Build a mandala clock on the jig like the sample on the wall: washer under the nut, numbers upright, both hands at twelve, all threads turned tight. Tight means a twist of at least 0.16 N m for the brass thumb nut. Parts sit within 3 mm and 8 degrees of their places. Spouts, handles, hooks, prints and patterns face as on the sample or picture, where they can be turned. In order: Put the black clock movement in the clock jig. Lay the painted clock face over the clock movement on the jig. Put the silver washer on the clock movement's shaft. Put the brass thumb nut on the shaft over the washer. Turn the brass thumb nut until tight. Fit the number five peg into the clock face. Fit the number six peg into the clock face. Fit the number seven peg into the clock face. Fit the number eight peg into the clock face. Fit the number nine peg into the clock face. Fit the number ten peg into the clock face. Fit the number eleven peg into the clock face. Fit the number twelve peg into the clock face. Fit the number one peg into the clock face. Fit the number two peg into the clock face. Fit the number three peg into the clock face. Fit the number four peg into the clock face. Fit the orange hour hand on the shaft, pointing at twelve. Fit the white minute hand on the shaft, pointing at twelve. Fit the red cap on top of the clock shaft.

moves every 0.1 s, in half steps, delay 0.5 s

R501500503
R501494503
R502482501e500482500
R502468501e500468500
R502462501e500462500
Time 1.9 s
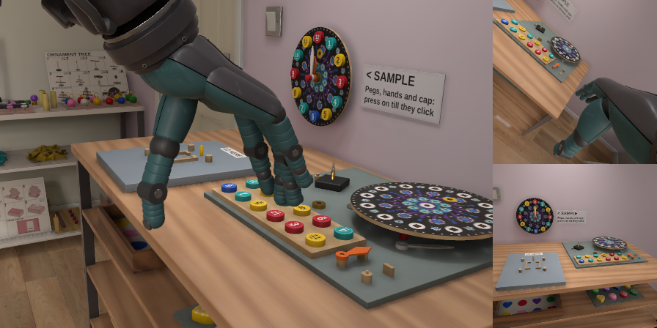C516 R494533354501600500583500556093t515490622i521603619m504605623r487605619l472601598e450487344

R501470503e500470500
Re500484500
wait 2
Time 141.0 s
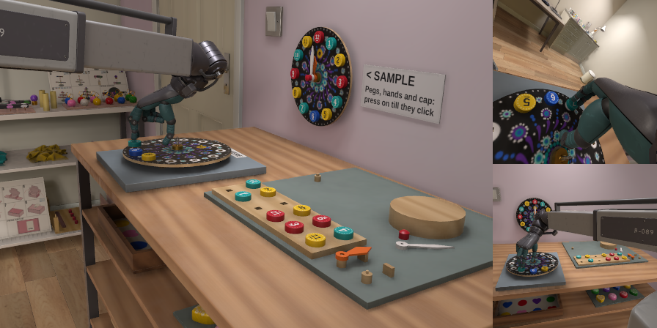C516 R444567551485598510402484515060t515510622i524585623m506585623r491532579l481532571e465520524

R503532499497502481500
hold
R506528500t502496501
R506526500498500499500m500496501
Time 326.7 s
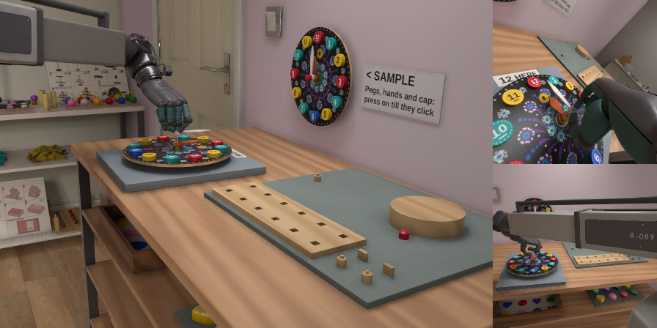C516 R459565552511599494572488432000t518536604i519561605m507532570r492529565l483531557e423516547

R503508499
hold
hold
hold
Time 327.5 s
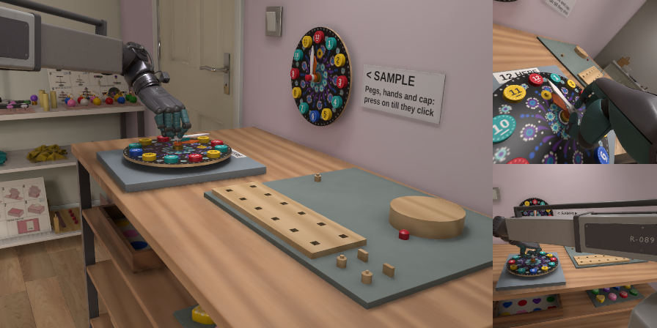C516 R458568552514599493572485432000t518536603i519561605m507532570r492529565l483531557e422520547

R503494499
R503492497
R503492497
hold
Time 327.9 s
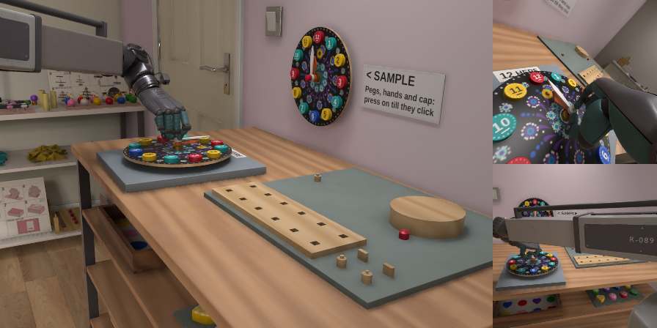C516 R458569552514599493572485432000t518536604i519561605m507532570r492529565l483531557e422521547

R503500497
R503504497t501506497i501495497m500500499
R503506497
R503508497
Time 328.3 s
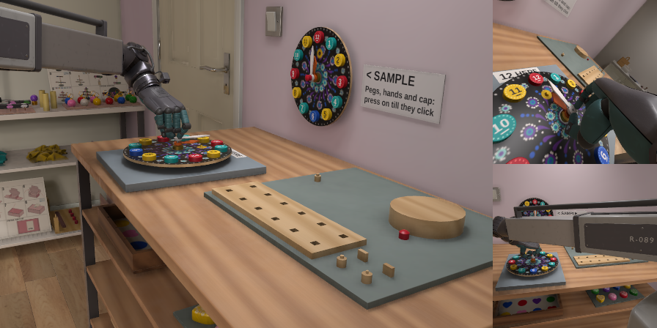C516 R458568552514599493572485432000t518535604i519561604m507532570r492529565l483531557e422520547

Rt500507497i500494497
R503508499t500508496
Rt500509496i501492496
R503508497
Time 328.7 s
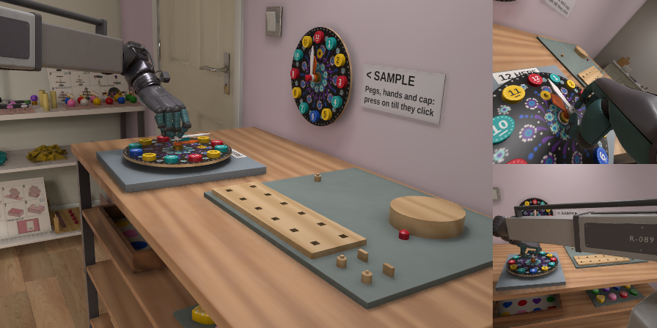C516 R459567551514599493572485432000t518535604i519560604m507532570r492529565l483531557e422519547

hold
hold
hold
hold
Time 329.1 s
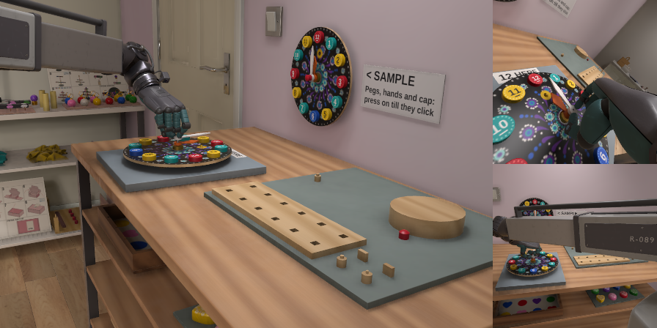C516 R458568551514599494572485432000t518535603i519561604m507532569r492529565l483531557e422520547

R504506500
R504504500
hold
R502504501
R500504500
R501504498
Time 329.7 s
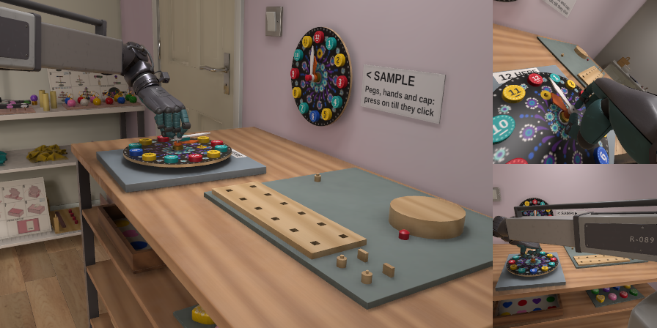C516 R458568551514599494572485432000t518535603i519561604m507532569r492529565l483531557e422520547

hold
R502504496
hold
R504504495
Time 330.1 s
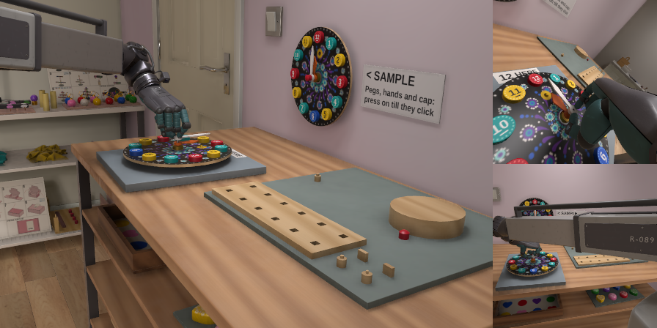C516 R458568552514599493572485432000t518536603i518561604m507532569r492529565l483531557e422520547

hold
R505506498
R504506500
hold
